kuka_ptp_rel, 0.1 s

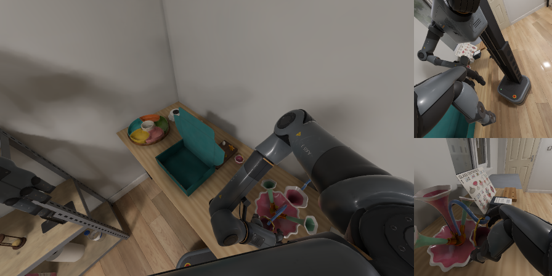R joints 73 34 -124 117 -104 95 85, 202 -255 178, 40 -51 -76, -79 -61 0, 68, tips 17 4 124, 27 89 125, 6 88 125, -13 40 63. L joints 42 124 -50 122 150 -84 -110, 320 386 416, -1 0 -100, 46 89 0, 47, tips 17 -3 124, 27 -89 125, 6 -44 75, -13 -40 66. Torso joints 825. Base. Head -10 48. Camera 128 -14 798, 66 -12 -74, -18 -98 0

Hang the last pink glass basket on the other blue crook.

R: PTP_REL {A1 1.17, A2 -0.90, A3 -1.00, A4 -0.08, A5 1.00, A6 -1.22, A7 0.30}
R: GRIP(68.8)
L: PTP_REL {A1 0.01, A2 -0.02, A3 0.01, A4 -0.05, A5 0.00, A6 -0.05, A7 -0.01}
L: GRIP(46.8)
